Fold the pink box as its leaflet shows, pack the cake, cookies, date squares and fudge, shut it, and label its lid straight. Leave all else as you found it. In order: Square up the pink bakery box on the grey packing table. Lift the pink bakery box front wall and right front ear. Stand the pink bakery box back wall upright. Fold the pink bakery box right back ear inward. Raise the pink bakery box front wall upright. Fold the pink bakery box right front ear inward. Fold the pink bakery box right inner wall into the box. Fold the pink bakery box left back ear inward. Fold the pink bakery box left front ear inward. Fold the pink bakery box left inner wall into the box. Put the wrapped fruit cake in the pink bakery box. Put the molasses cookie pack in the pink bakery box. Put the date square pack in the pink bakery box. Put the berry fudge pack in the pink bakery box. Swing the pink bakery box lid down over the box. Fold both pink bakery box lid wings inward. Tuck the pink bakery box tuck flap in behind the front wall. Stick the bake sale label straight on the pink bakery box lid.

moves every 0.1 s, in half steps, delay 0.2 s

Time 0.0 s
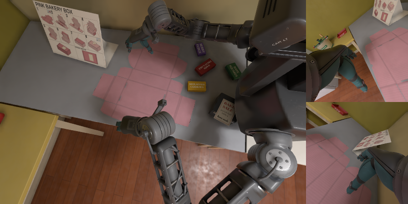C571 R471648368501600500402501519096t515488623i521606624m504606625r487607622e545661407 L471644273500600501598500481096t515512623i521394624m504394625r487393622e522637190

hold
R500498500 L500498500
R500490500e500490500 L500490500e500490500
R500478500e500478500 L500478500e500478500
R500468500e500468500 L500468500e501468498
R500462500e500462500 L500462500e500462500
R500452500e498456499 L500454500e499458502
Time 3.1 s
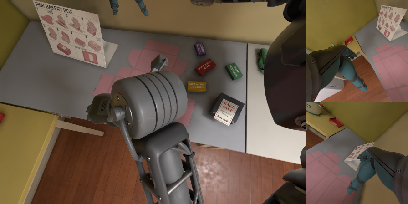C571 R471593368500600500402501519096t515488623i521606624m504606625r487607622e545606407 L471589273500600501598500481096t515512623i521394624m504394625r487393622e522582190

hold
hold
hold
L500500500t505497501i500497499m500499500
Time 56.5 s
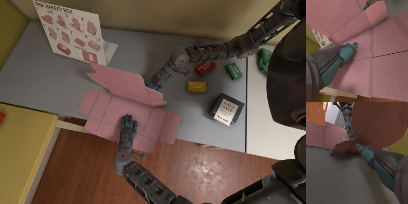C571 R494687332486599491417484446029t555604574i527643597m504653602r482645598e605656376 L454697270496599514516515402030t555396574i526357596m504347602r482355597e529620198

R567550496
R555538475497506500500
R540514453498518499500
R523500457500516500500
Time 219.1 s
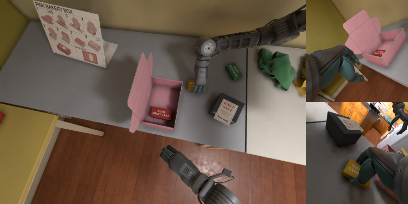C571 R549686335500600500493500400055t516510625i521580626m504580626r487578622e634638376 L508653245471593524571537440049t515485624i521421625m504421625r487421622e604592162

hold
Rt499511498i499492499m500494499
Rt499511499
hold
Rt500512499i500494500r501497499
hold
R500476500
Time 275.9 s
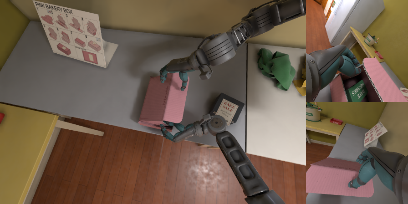C571 R509636315490596475411503545074t515502625i521591625m504591625r487592622e597622375 L499660276419528552551490585000t516462624i521448625m504446625r488440621e583618195

R485504478518476481500 Lm500502499
R487512477518478481500
R494526482514484486500
R499538489509490492500
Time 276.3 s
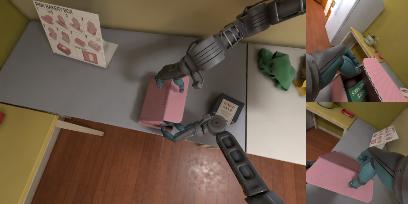C571 R506636310508599488405511529074t515502625i521591625m504591625r487592622e588615369 L498660276419528552551490585000t516462624i521448625m504446625r488440621e582618195

R505544494
R505540497
R504524501
hold
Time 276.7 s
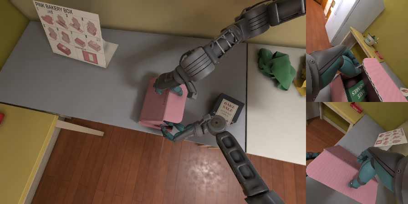C571 R506644307517599496404517522074t515502625i521591625m504591625r487592622e586614365 L499660276419528552551490585000t515462624i521448625m504446625r488440621e582618195

R500502500
Rt499500500
hold
Lt501490497i499508497
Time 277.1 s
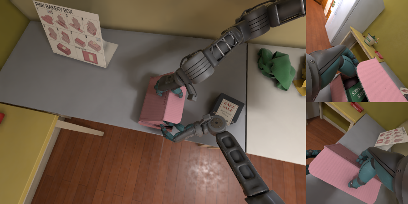C571 R506646307516599496404517522074t515502625i521591625m504591625r487592622e587614365 L499660276419528552551490585000t515462624i521448625m504446625r488440621e583618195

Lt500497499i500503499m500501500
Lt500501500i500499500m500499500r500499500
Rm499500500 Lt500503500i500497500m500497500r500496500
Rt500501499 Lt500505500i500495500m500494500r500494500
Lt500515500i500482499m500488500r500490500
Lt500511500i500483499m500487500r500492501
Rm501500500 Lt500507500i500489500r500497501
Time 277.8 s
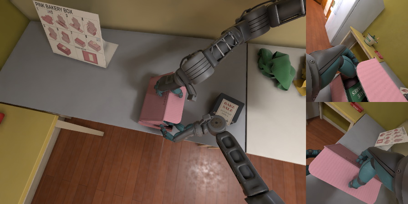C571 R506646307516599496404517522074t515502624i521591625m504591625r487592622e587614365 L498660276419528552552490585006t515465624i521445625m504444625r488437621e582618195

Rt500500501
Li500501501
hold
Lr499500500
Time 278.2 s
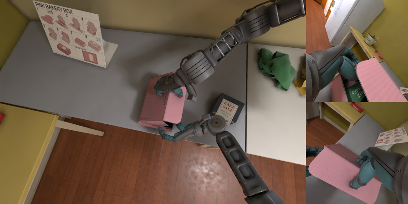C571 R506646307516599496404517522074t515502624i521591625m504592625r487592622e587614365 L498660276420528552552490585030t515475624i521430625m504431625r488431622e582618195

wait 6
L502500497
L517494485501504498500
L534488470503510500500
L541484458503514500500e520462436
L540480453504514498500e521452432
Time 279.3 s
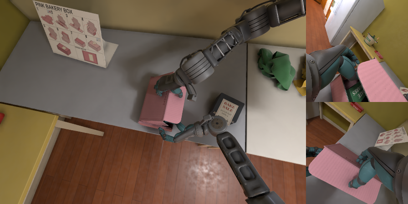C571 R506646307516599496404517522074t515502625i521591625m504592625r487592622e587614365 L500660275420528553552489584030t515475624i521431626m504431625r487431622e583617193

L534474440506514499500e527442427
Rt500500499 L532470431504514501500e532432424
L530468424504514501500
L528466423506514499500
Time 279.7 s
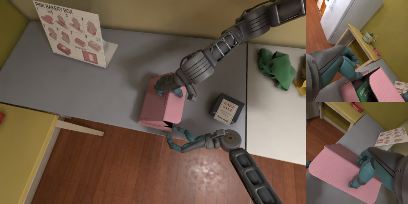C571 R506646307516599496404517522074t515502625i521591625m504592625r487592622e587614365 L509655262427527563562486577030t515475624i521431626m504431625r487431622e590603174

L528466423506514499500
Rt500500501m499500500 L524468427503514500500
L515480456
hold
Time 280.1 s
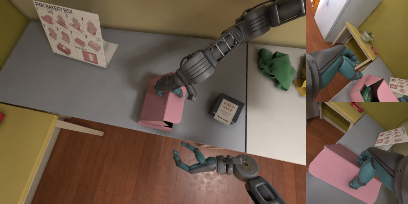C571 R506646307516599496404517522075t515502624i521591625m504592625r487592622e587614365 L516647246434524571569483570030t515475624i521431626m504431625r487431622e599584160

Ri501500500
Rt500501500
Rt500505500i500494500m500494500r500495500
R500502500502500507500t500511500i500488500m500488500r500489500
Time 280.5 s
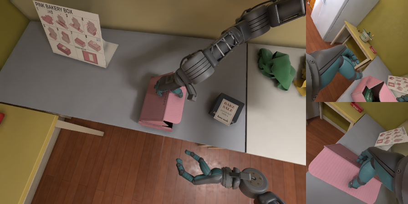C571 R506646307516599496404517522075t515502625i521592625m504592625r487592622e587614365 L517645242436524573571483568030t515475624i521431626m504431625r487431622e600582159

R501504498503500512500t500511500i500498500m501500500r500489500
R503508500503500515500t500511500i500503500r500489500
R501508498503500515500t500499500i500499500m500499500r500497500
R500506500503500515500t500504500i500492500m500494500
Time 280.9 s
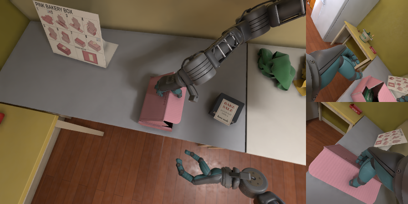C571 R506646307512599497403512522063t515508625i521584625m504586626r487583622e588615366 L517645242436524573571483568030t515475624i521431626m504431625r487431622e600582159

R500506500503502515500r500499499
R500508500502502517500t501506500
R500508500504500518500t501507500i500495500m500497500
R500508500505500517500m500497500r500499500e507504513
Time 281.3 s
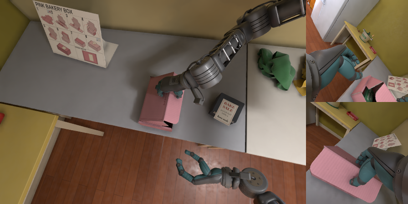C571 R506648307500600500403500523058t515510625i521582625m504584626r487579622e590617368 L517646242436524573571483568030t515475624i521431626m504431625r487431622e600582159

R500508500503500515500t501507500i500496500m500496500
R497506500503500515500t501507499i500495499m500496499
R497508500503500515500t501507499
R497508500505500517500t501507499i500496499m500497499
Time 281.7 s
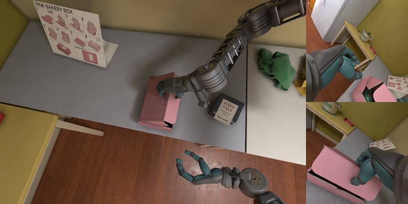C571 R505649307488599503404487523052t514512625i521579626m504581626r487578621e592619371 L517646242436524573571483568030t515475624i521431626m504431625r487431622e600582159

R497506500503500515500i500497500m500498500
R497504500503500510500
hold
Rt502505500
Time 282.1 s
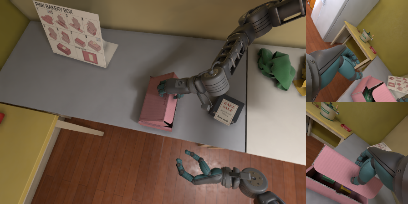C571 R505650307476597506406476523047t514515624i521576625m504577625r487578621e594620372 L517646242436524573571483568030t515475624i521431626m504431625r487431622e600582159

R499502502
R499504502499500502500
R506514499501500511500
R512524497505500519500
R518530496505500522500
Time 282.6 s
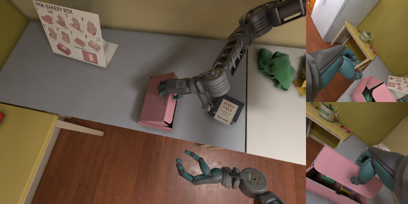C571 R505650308474597506406474522046t514516624i521576625m504577625r487578621e595620372 L517646242436524573571483568030t515475624i521431626m504431625r487431622e600582159

R517530495504500524500i500498500
R515532497504500524500t501506500i500495500m500497500
R512532497505500522500
R512532497505500522500t502506500e514510501
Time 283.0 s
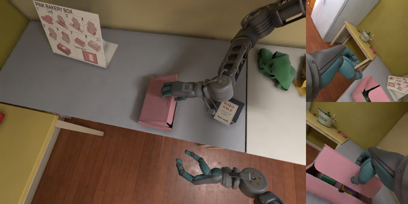C571 R508655307458590510412457521045t514517624i521576625m504577625r487578621e601625374 L517646243436524573571483568030t515475624i521431626m504431625r487431622e600582159

R511534496506500525500e511508499
R510534497506500525500t502507499
R507532498504500521500
R504520498502500514500
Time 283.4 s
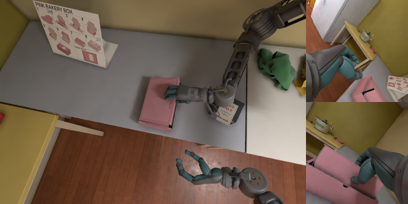C571 R510662306443581513421441519044t515517624i521575625m504576625r487578621e604627374 L517646243436524573571483568030t515475624i521431626m504431625r487431622e600582159

hold
hold
Rt502504500
Rt502503500i500496500
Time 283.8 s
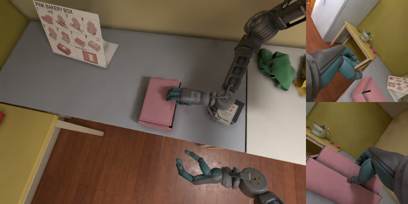C571 R511664306436575515427434518042t514518624i521575626m504576625r487578621e605628373 L517646243436524573571483568030t515475624i521431626m504431625r487431622e600582159

R500504500499500494500t501501500i500499500m500499500
R500502500497500488500t500499500i500501500m500501500r500501500
R501500498497500485500t500497500i500503500m500503500r500504500
R503500500497500485500t500495500i500505500m500505500r500506500
R503498500497500485500t500485500i500514499m500513499r500512500
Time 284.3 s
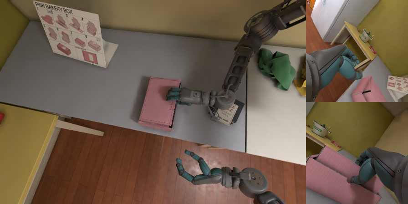C571 R511664306440579513423439518045t514517624i521577626m504578625r487578621e605627373 L517646242436524573571483568030t515475624i521431626m504431625r487431622e600582159

R503498500497500485500t501483500i500514499m500514499r500509500
R503496500497500485500i500510500m500509500
R503494500497500485500t501497500i500501500m500501500
R508500499495500478500t500502500
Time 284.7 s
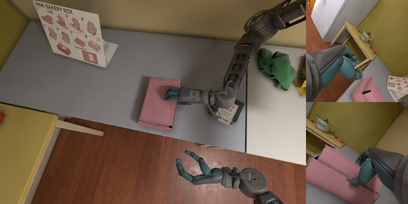C571 R512664306448585512417447520068t514506624i521589625m504589625r487589621e604627374 L517646242436524573571483568030t515475624i521431626m504431625r487431622e600582159

R514508496494500469500i500497500m500498500
R512516497494500469500e491496495
R510524497494500472500
R506526499496500479500i500498500m500496500
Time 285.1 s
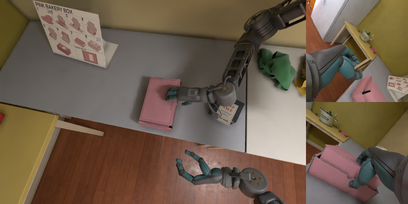C571 R514664305463593508410463521073t515503624i521591625m504592625r487590621e604627373 L517645243436524573571483568030t515475624i521431626m504431625r487431622e600582159

R503526500497500488500i500498500
R503526500497500490500m500495500
R503522500497500490500
R500514500498500493500m500495501
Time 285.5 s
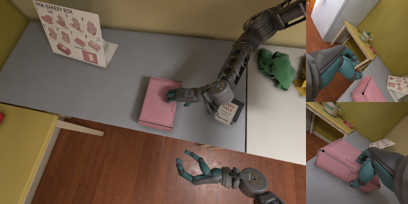C571 R516669305478597505405477522072t515503624i521590625m504592625r487590621e603627372 L517645242436524573571483568030t515475624i521431626m504431625r487431622e600582159

Ri500501500m501495501
hold
Rm501495501
Rm501495502
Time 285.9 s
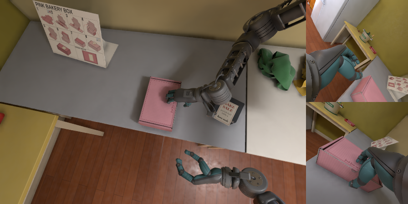C571 R516671305481598504405480522071t515504624i521589625m503590624r487590621e603627371 L517645243436524573571483568030t515475624i521431626m504431625r487431622e600582159

hold
R506512499t500507500i500494500m501492501r500494500 L503500500502504501500
R506502499499500494500m500494501 L509502505497512510500
R506492499m500495500 L517506508492520519500
R503482500t500505500i500494500m500495500r500495500 L521508512491524524500
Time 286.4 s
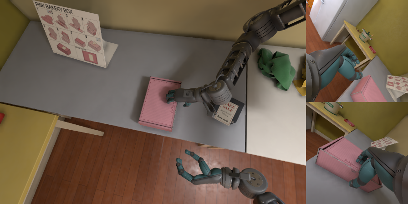C571 R516670305481598504405481523064t515508624i521585625m504589625r487586621e603627371 L518645243438523575574486566030t515475624i521431626m504431625r487431622e600582159

R498474503t500505500i500495500m500495500r500495500 L520508511491526524500
R492472507500498500500i500495500m500495500r500495500 L518506512490526523500
R490476510500496500500t500504500i500495500m500495500r500495500 L518506512490526523500
R486484514500494500500t500504500i500495500m500495500r500495500 L518506512491526524500
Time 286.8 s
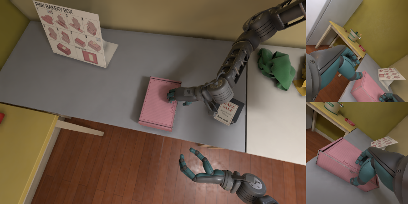C571 R516666305483598504404482522052t515514624i521579625m504582625r487580621e602626372 L522647246449518584586505551030t515475624i521431626m504431625r487431622e601584159

R482490516500492500500t500504500i500495500m500495500r500495500e490486523 L518506512491526524500
R481494521500492500500t500504500i500495500m500495500r500495500 L518506512491526524500
R481496521500492500500t500503500i500495500m500495500r500495500 L518506512491526524500
R482498519500490500500t500503500i500496500m500495500r500496500 L518506512491526524500
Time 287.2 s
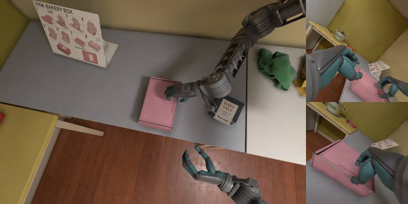C571 R513663308483598503403482518043t515518624i521574625m504577625r488575621e600624375 L526648248461516591591522535030t515475624i521431626m504431625r487431622e601585160

R481498518500490500500t500503500i500495500m500495500r500496500 L518504512491526524500
R479498519500492500500t500504500i500496500m500495500r500496500 L517504514490526523500
R481498521500492500500t500504500i500496500m500495500r500496500 L517504514490526523500
R482500519500492500500t500504500i500495500m500495500r500496500 L517504514491526524500
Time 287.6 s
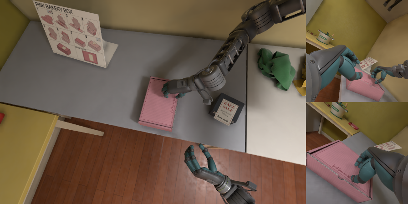C571 R509663313483598502402482511034t515521624i521568625m504571625r488570621e600622379 L531649251477517596590540515030t515475624i521431626m504431625r487431622e599587161

R482500519500492500500t500504500m500495500r500496500 L517504514491526524500
R482498519500492500500t500504500i500495500m500495500r500496500 L518506512491526524500
R481498521500492500500t500504500i500495500m500495500r500496500 L518506512491526524500
R479498519500490500500t500504500i500495500m500495500r500496500 L517504514491524521500
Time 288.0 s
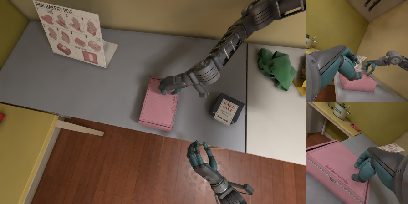C571 R505662317482598501402482505023t515526624i521563625m504565625r488565621e599620383 L536650254492521597582556494030t515475624i521431626m504431625r487431622e597589162

R481500518500490500500t500504500i500495500m500495500r500496500 L517502514490524523500
R482500519500492500500t500504500i500495500m500495500r500496500 L517504514491526524500e480500509
R482498519500492500500t499504500i500495500m500495500r500496500 L517504514491526524500
R481496521500492500500t499504500i500495500m500495500r500496500 L517502514491526524500
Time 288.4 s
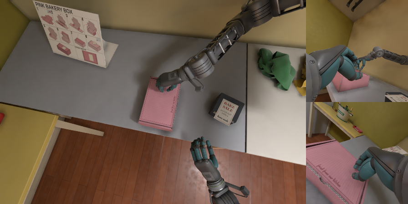C571 R500662321483598500402483498013t516530624i521557625m504558625r488560621e598618386 L540651257506528596568569476030t515475624i521431626m504431625r487431622e595590164

R481498521500492500500t500504500i500495500m500495500r500496500 L519504515491526524500
R482500519500492500500t500505500m500496500r500495500 L519504515491526524500
R481498518500490500500t500505500r500495500 L519502515490526523500
R481498518500490500500t500505500 L517502514490526523500
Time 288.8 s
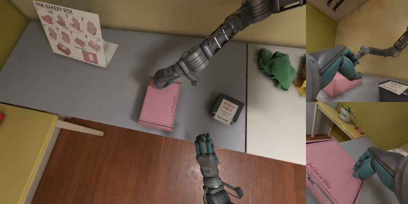C571 R496662325483598499402483492002t515535624i521552626m504552625r488555621e597616388 L545652260519536591548577459030t515475624i521431626m504431625r487431622e591591166

R481498521500492500500t500505500 L518502516491526524500
R483500522500492500500t500505500 L520504516491526524500
R482498519500492500500t500504499i500497499m500498500 L519502515490524523500
R481498518500492500500t501509497i500494498m500497499 L519502515490524523500
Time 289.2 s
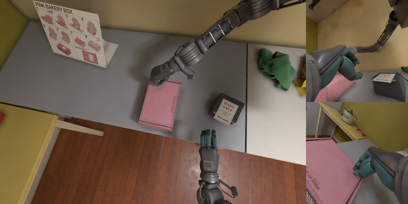C571 R492661329483598498403483485000t515540625i521551626m504551625r488551621e596613391 L549653264528547584525581446030t515475624i521431626m504431625r487431622e587591168

R481500518500492500500t501503499i500497499m500499500e490482510 L519502515491526524500
R481498521500490500500m500500499 L520502516491526524500
R481498521500490500500 L519502518491526524500
R482500519500492500500 L520502516490526523500
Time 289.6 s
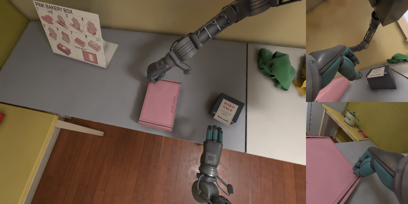C571 R488661333483598496404483479000t515541624i522551626m504550625r488551621e594610392 L554655266533558574499579438030t515475624i521431626m504431625r487431622e584590170

R482498519500492500500t500503499 L520502516490526523500
R479496519500492500500i499497499 L520502516491526524500
R481498518500492500500 L520502516493524522500
R490500510t501504499m500499500 L511502509494514513500
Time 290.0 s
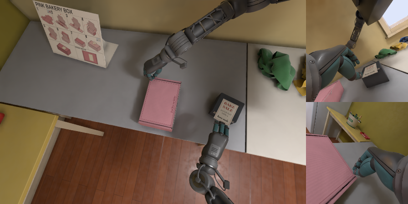C571 R484661338483598495405483472000t515541624i521551626m504550625r488551621e592607394 L559656270535570563473572436030t515475624i521431626m504431625r487431622e580588171

hold
Rt501503499
L500500500
hold
hold
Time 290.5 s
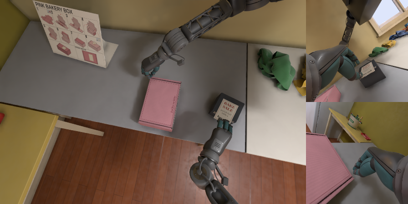C571 R482660340483598495406483470000t515541624i521551626m504550625r488551621e590605394 L561656271534574557462567436030t515475624i521431626m504431625r487431622e578588173

L502500501
hold
L503500500
hold
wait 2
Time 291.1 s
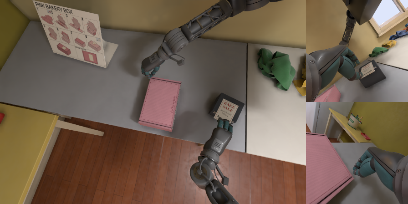C571 R482660340483598495406483470000t515541624i521551626m504550625r488551621e591605394 L561656271534574557462567436030t515475624i521431626m504431625r487431622e578588173

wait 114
L503526505512502491500
L507552508525502484500
L510562513531502481500
L512560514528500484500
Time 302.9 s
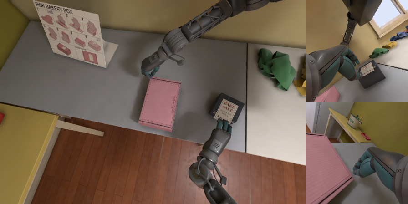C571 R482660339483598495406483470000t515541624i521551626m504550625r488551621e591605394 L562660272538569561464572441030t515475624i521431626m504431625r487431622e578590174

L517548524521500489500
L522534533515500491500e495538539
L523518536
L520506533
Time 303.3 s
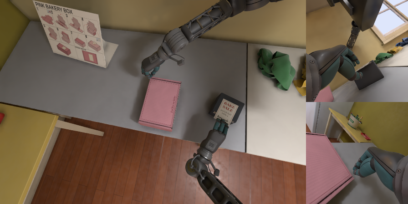C571 R482661340483598495406483470000t515541624i521551626m504550625r488551621e591605394 L566671278546550574474586457030t515475624i521431626m504431625r487431622e576606187

L514502518
hold
hold
hold
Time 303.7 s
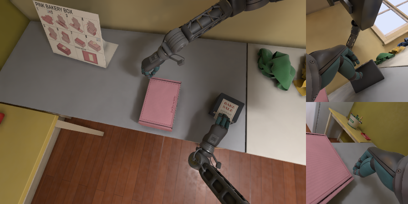C571 R482660340483598495406483470000t515541624i521551626m504550625r488551621e591605394 L569672282546550574474587457030t515475624i521431626m504431625r487431622e576608189

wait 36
Lt500497501i500504500m500502501r500504500
Lt500496501i500506500m500504501r500506500
Lt500495500i500506500
Lt500494500i500506500m500506500r500506500
